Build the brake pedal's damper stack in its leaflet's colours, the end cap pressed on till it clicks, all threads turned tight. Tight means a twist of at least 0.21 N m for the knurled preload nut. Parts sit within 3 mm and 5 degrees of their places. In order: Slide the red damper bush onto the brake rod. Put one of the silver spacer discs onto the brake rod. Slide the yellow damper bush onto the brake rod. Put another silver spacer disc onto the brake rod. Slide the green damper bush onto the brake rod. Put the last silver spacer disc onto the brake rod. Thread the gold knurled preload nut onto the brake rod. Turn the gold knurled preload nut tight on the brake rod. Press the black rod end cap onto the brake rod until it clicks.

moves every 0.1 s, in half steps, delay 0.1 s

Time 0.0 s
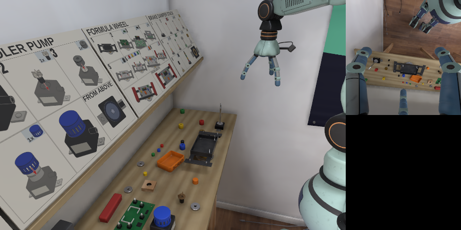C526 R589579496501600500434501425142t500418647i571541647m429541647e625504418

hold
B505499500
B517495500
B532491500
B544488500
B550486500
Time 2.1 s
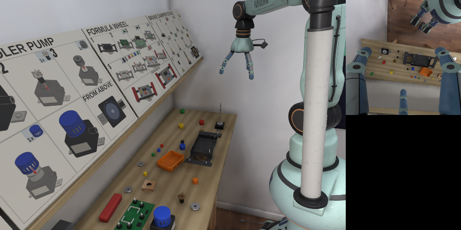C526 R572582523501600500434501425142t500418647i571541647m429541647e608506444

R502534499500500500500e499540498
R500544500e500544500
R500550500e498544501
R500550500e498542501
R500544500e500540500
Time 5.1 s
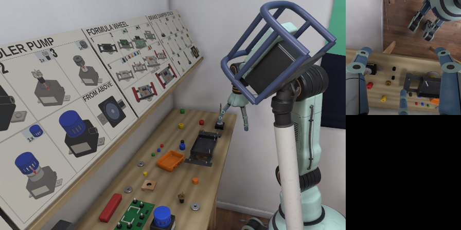C526 R572642522501600500434501425142t500418647i571541647m429541647e602568442

R500502500
hold
R498500501502500499500t500504500i496498500m504498500
R487502501508498490500t500512500i490494500m510494500
R475502503514496478500i490494500m510494500
R465502509518494472500t500510499i491495499m509495499
R462502522518492472500t500506500i491495500m509495500
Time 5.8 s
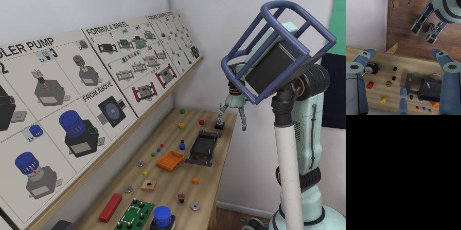C526 R569642523512599507437513424124t500430647i561535647m439535647e604568444

R465502549513488481500t500505500i490495500m510495500
R474500578507484492500t500505500i490494500m510494500
R482502596501482502500t500507500i490494500m510494500
R488502600494480511500t500508500i490494500m510494500
R484506600492480517500t500508500i490494500m510494500
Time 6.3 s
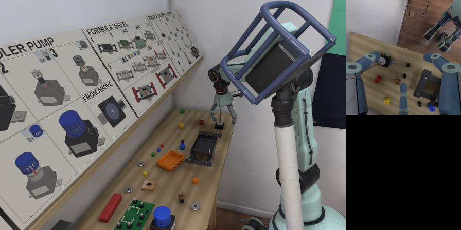C526 R562643542520597516449524417096t500439647i546527647m454527647e594571460

R473514594494480516500t500508500i490494500m510494500
R454524583494480516500t500509500i490494500m510494500
R438534572494480516500t500509500i489494500m511494500
R434542563496480515500t500511500i490494500m510494500
R435546556497480517500t500512500i495497500m505497500
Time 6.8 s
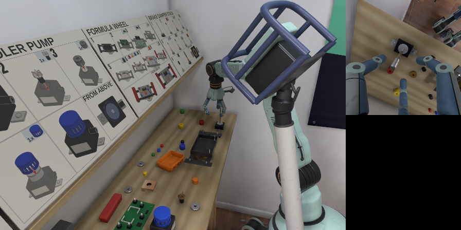C526 R550649564504599511463511408063t500453647i531518647m469518647e585581481

R444542545499482516500t500512500i496498500m504498500
R457536535499488512500t500506500
R473522519499494507500t500505498i491495497m509495497
Rt500504500i499500500m501500500
Rt500505499i495497498m505497498
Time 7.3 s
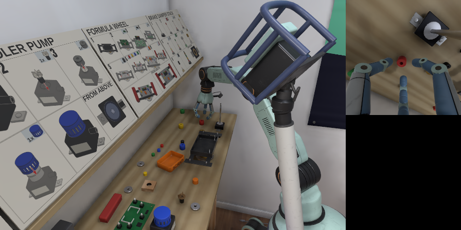C526 R538658573494599508473506404042t500467646i523513646m477513646e581587490

R502500499501500502500t500501501i504502501m496502501
R501500502t500501501
R499502503
R492522506495498498500t500501500
R484542509491494495500
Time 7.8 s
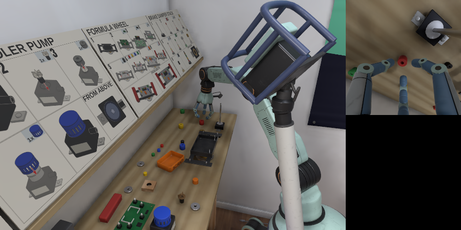C526 R538658574493599508473506404044t500470647i526515646m474515646e580589492

R486546508490496492500
R493536503491498489500
R498522501494500492500
R500508500
hold
